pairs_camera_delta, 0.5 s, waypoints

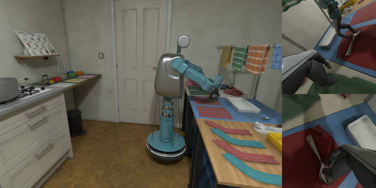R 731 51 1594, -61 76 22, 79 55 27, 15, tips 15 31 124, 21 59 126, 4 62 125. L 754 -76 1805, 0 96 29, -76 -19 62, 18, tips 15 -24 124, 15 -70 126, 7 -43 74. Base. Camera 1322, 0 -96 -29

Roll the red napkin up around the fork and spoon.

R: position x=+4 y=-5 z=-4 grip=+24 thumb thumb_x=+0 thumb_y=-11 thumb_z=+1 index index_x=+0 index_y=+13 index_z=+0 middle middle_x=+0 middle_y=+12 middle_z=+1 | L: position x=+0 y=+0 z=+0 grip=+1 thumb thumb_x=+0 thumb_y=+0 thumb_z=+0 index index_x=+0 index_y=+1 index_z=+0 middle middle_x=+0 middle_y=+0 middle_z=+0 | base forward=+0 left=+0 turn_left=+0.0
